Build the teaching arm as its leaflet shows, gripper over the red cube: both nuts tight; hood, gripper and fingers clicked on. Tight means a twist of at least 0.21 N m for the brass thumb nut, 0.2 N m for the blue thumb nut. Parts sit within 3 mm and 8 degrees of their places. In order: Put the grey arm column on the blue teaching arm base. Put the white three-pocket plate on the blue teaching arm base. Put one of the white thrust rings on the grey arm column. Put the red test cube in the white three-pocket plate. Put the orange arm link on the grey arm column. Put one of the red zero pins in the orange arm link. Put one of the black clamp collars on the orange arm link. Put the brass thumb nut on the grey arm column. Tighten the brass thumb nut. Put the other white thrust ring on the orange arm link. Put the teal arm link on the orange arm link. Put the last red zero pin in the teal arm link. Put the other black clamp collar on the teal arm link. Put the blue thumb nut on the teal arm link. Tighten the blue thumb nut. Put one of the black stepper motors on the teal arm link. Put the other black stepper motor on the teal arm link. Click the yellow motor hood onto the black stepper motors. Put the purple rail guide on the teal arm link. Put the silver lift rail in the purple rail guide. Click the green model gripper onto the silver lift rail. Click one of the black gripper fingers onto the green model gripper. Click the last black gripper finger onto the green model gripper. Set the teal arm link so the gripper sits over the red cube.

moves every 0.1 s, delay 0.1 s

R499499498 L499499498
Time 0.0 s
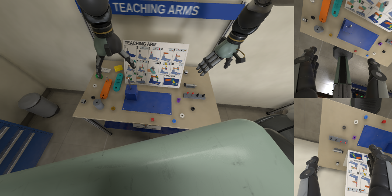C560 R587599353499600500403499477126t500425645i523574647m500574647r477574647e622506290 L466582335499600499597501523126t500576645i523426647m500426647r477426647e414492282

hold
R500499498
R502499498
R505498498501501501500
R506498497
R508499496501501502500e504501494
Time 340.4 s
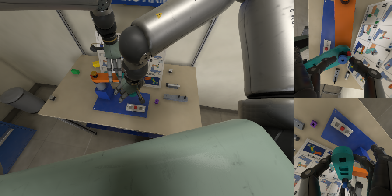C560 R481610324482594529416500446051t500464645i523577645m500532646r477578645e556512329 L463600354500600500489500599032t500525645i523398629m500476646r477398629e418509296

L500499499499448499500e502502502
L500500499500448500500e504498501
L500499498500448500500e503499501
L501499498500448500500e501502501
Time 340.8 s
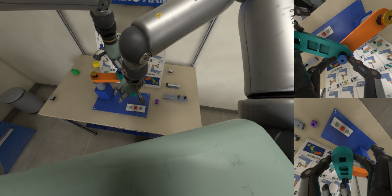C560 R481610324482594529416500446051t500464645i523577645m500532646r477578645e556512329 L463600354500600500421500562032t500525645i523398629m500476646r477398629e418509296

L500499499500448500500e502502501
L500499499500449500500e503500501
L500499499500448499500e501502502
L501499498500447499500t500497500m500503500e501501501
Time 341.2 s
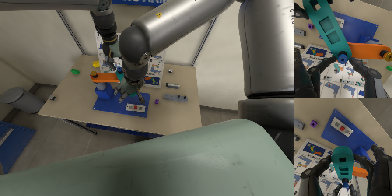C560 R481610324482594529416500446051t500464645i523577645m500532646r477578645e556512329 L463600354500600500401500488032t500525645i523398629m500476646r477398629e418509296

L500500498500447500500t500495500m500504500e501503502
L500499499500458500500m500504500
L500499499500479500500t500495500m500504500
Lt500496500m500504500
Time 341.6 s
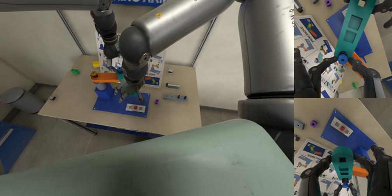C560 R481610324482594529416500446051t500464645i523577645m500532646r477578645e556512329 L463600354500600500435500424026t500522645i523398629m500479646r477398629e418510297

Lt500493497i500501501m500511496r500501501
L501499498500510500500t500481491i500505504m500529486r500503503
L501499498500531500500t500472485i500506505m500540475r500506505
L500499499500547500500t500474487i500506505m500537478r500507506
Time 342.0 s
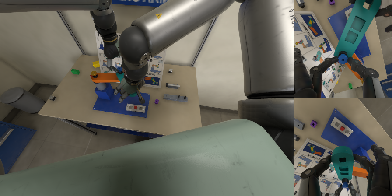C560 R481610324482594529416500446051t500464645i523577645m500532646r477578645e556512329 L463600354500600500435500424020t500519644i523399630m500482646r477398630e418510297

L500499499500551500500t500474487i500506505m500538478r500507505
L501499499500552500500t500474487i500506505r500506505
L501499498501552500500i500507505m500539478r500507505
L500498498501552500500i500506504r500507504e509488495
